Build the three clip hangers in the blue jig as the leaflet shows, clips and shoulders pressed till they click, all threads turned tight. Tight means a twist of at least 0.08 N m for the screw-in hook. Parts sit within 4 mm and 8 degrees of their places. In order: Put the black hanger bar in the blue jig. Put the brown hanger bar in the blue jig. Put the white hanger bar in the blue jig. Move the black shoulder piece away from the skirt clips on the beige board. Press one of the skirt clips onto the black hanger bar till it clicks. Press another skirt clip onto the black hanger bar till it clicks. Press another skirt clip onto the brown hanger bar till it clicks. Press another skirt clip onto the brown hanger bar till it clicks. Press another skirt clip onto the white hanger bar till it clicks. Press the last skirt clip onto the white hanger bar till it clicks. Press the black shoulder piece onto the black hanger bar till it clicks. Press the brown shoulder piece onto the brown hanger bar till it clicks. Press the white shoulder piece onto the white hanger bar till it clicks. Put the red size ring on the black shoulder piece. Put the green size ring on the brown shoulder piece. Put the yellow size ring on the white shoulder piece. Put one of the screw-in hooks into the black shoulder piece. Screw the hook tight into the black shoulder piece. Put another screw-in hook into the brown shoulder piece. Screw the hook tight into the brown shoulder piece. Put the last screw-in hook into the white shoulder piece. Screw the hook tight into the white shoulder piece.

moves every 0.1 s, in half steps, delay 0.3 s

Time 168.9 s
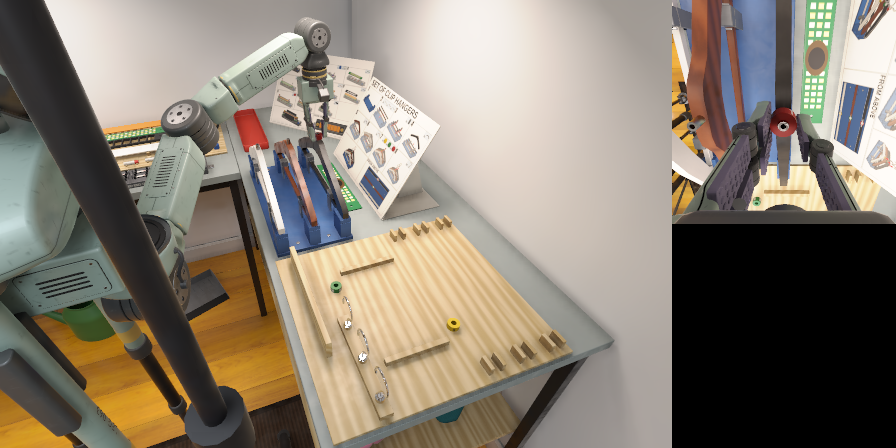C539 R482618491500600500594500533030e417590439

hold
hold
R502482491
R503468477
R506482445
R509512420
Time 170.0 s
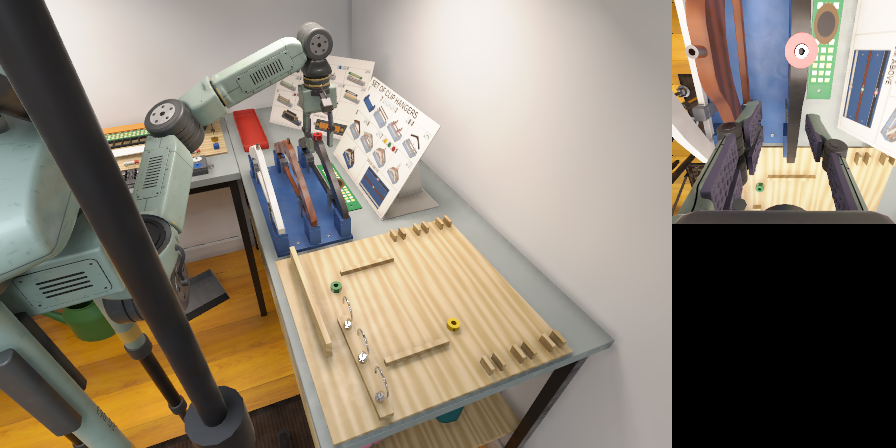C539 R485619470500600501594500533042e406590439

R511540405
R512542406
R511542408
R511544405
R511544408
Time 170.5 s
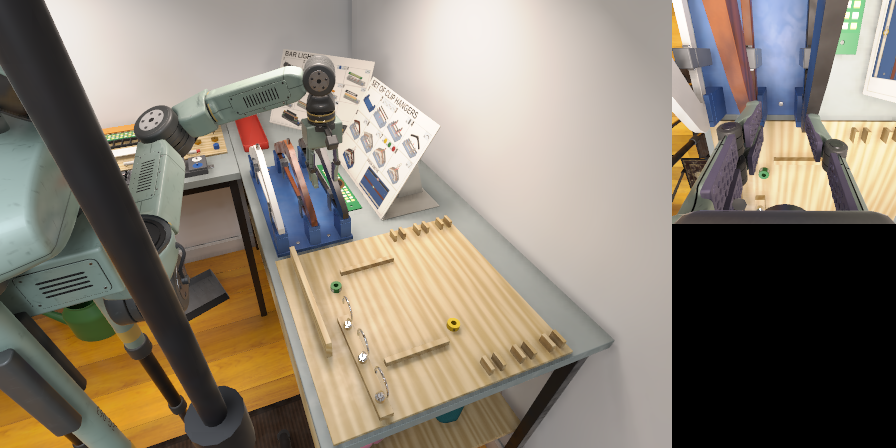C539 R488630444500600501594500533042e401593439

R511542411
R511544408
R512544409e526500503
R512546409e532498503
R511546411
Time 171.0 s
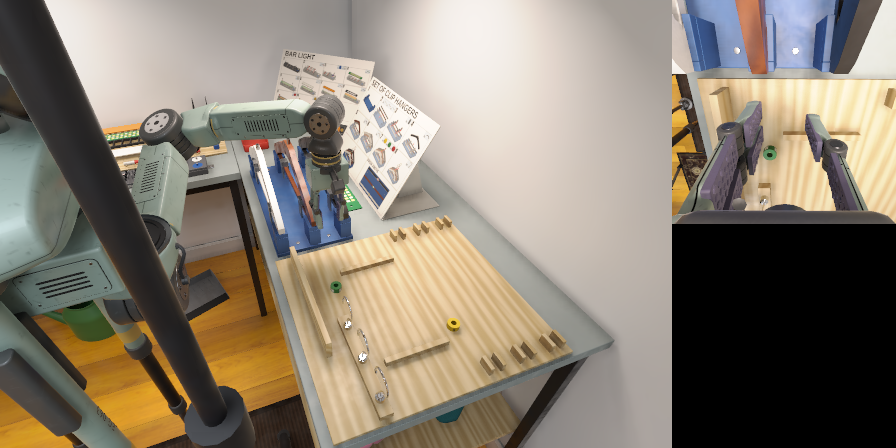C539 R491642419500600501594500533042e404595440

R510546415
R508542434
R506536455
R502520478
hold
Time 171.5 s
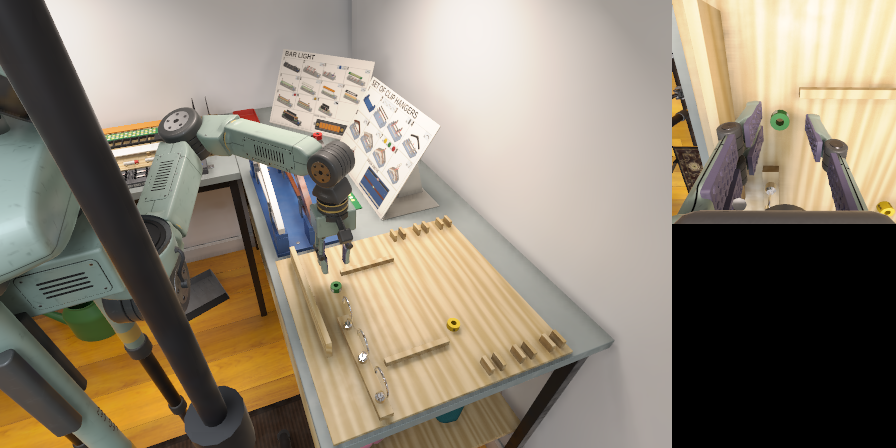C539 R493654396499600500594500533042e415595441

hold
hold
hold
R500516500
R500534500
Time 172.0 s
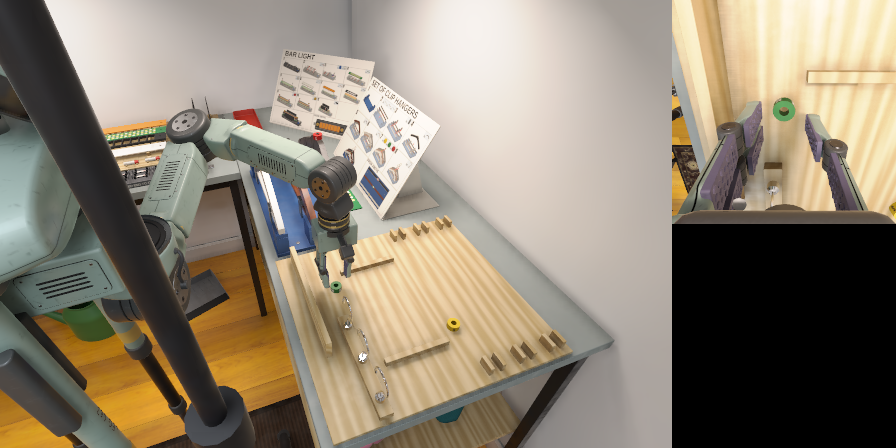C539 R494657394500600500594500533042e417596441

R500538500
R500532500
R500522500
R500510500
R500504500
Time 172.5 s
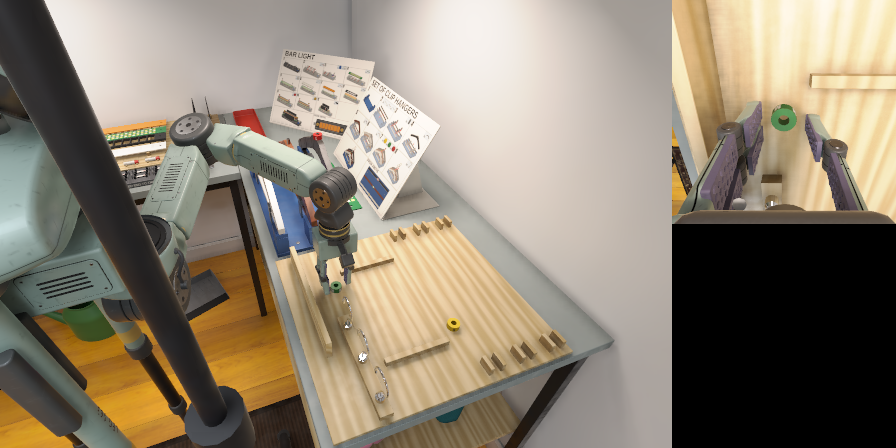C539 R494664394500600500594501533042e417599442

hold
R500500500500500500460
R500500500500500500460
R500500500500500500460
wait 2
R500500500500500500462
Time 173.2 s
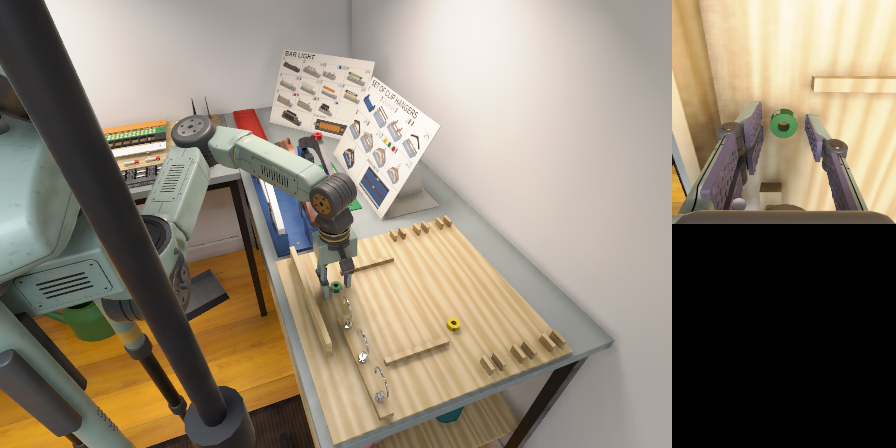C539 R494666394500600500594500533042e417600442

hold
hold
hold
hold
hold
